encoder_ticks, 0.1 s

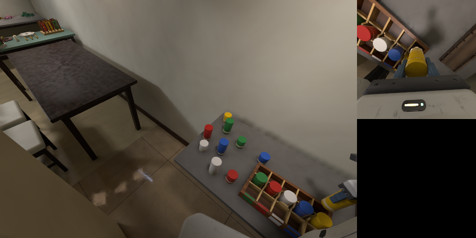R joints 38 23 118 1 38 -65, 419 -277 173, 1 0 -100, 45 -89 0, 48. Torso joints 539. Base. Camera -3 184 773, 64 30 -71, 42 -91 0
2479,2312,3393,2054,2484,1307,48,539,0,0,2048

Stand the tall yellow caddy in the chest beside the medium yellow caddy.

2481,2323,3399,2051,2467,1307,40,539,0,0,2048
